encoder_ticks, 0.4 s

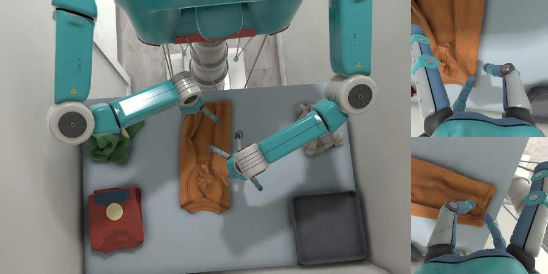R joints 71 31 -100 123 58 -69 -29, 255 -81 880, 1 7 -100, -78 62 3, 25, tips 0 -19 123, 96 0 108, 0 19 123, -96 0 109. L joints 63 19 -71 76 65 -77 21, 468 31 891, 4 -10 -99, -70 71 -10, 25, tips 0 19 123, 96 0 108, 0 -20 123, -96 0 108. Torso joints 553. Base. Camera 495 -66 1932, -13 1 -99, 10 99 0
2852,2401,911,3445,2703,1260,1722,25,0,-19,123,96,0,108,0,19,123,-96,0,109,2764,2269,1244,2916,2793,1170,2289,25,0,19,123,96,0,108,0,-20,123,-96,0,108,553,0,0,2048

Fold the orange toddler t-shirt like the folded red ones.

2876,2413,871,3463,2684,1301,1578,26,0,-19,123,97,0,108,0,20,123,-97,0,109,2722,2305,1261,3017,2767,1130,2505,25,0,19,123,96,0,109,0,-20,123,-96,0,108,553,0,0,2048
